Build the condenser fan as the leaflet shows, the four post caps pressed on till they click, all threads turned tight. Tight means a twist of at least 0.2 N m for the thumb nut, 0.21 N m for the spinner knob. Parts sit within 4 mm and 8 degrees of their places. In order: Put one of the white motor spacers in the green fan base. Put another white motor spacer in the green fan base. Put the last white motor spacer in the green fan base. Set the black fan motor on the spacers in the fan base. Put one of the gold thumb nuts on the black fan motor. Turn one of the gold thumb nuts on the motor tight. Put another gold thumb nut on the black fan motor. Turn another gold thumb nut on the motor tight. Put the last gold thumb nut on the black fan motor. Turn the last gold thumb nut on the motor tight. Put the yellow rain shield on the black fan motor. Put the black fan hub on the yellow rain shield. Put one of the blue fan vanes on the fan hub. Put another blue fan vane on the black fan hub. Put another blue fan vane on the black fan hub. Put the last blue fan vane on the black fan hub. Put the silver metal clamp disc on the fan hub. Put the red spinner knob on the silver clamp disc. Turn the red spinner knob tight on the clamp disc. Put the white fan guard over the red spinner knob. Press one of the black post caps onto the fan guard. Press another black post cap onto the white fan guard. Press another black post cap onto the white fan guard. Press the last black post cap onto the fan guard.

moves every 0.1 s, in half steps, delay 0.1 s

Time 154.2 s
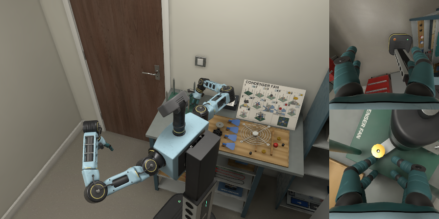C543 R540854642459591495490500599030t519477631i519523631m481522631r481478631e592778578 L401785468500600500565500576112t519566631i519434631m481434631r481566631e411764401

R474498483
R490498481t500504500
R513498488e513506484
R530498495t500503499
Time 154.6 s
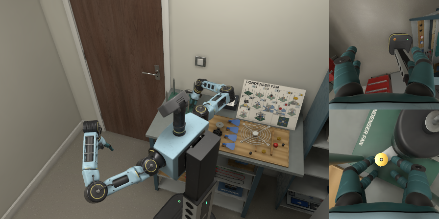C543 R537853640459591496490500599030t519477631i519523631m481522631r481478631e593778578 L401785468500600500565500576112t519566631i519434631m481434631r481566631e411765401

R530498499
Rt500499500
hold
hold
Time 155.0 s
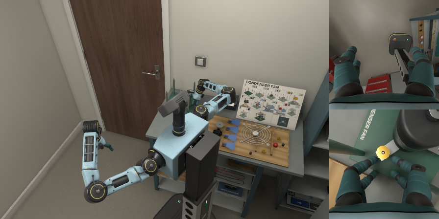C543 R541853640459591496490500600028t519478631i519523631m481522631r481478631e594779576 L401784468500600500565500576112t519566631i519434631m481434631r481566631e411765401

hold
hold
R507498509
R508498518
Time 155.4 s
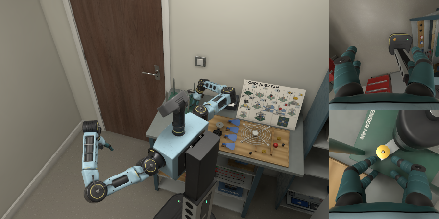C543 R541853640459591496490500600029t519477631i519523631m481522631r481478631e594779576 L401785468500600500565500576112t519566631i519434631m481434631r481566631e411765401

R496500516
R481500505
R470500494
R466498488
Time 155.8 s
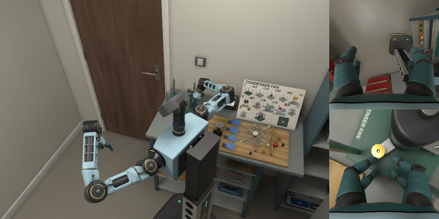C543 R540854642459591495490500599030t518477631i519523631m481522631r481478631e592779578 L401784468500600500565500576112t519566631i519434631m481434631r481566631e411765401

R474498483
R490498481t501503499
R513498488t501504499
R532498496
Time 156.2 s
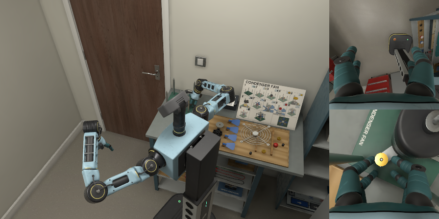C543 R537854640459591496490500599030t519476631i519523631m481522631r481478631e593779577 L401785468500600500565500576112t519566631i519434631m481434631r481566631e411765401

R535498510
R526498521t499500500
R502498516t500499500
R481500505
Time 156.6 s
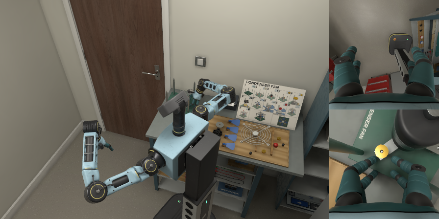C543 R542853642459591496490500599028t519478631i519523631m481522631r481478631e592779578 L401784468500600500565500576112t519566631i519434631m481434631r481566631e411765401

R468500493
R466498488
R474498483
R490498481t500503500
